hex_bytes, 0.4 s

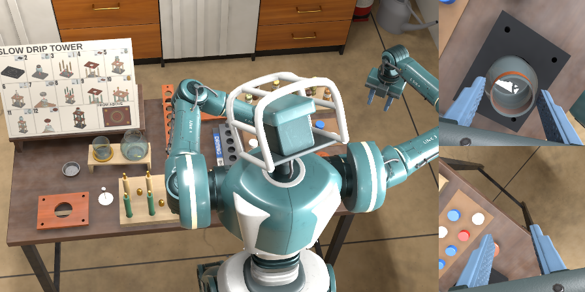R 545 1488 1254, 0 100 -1, 88 0 -47, 44. L 259 1616 1102, 14 99 5, 44 -1 -90, 63. Base. Camera 1708, 2 81 59, 100 -3 0

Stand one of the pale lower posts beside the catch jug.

80080080080080080099A83A7FC6698018017E36C5800800800
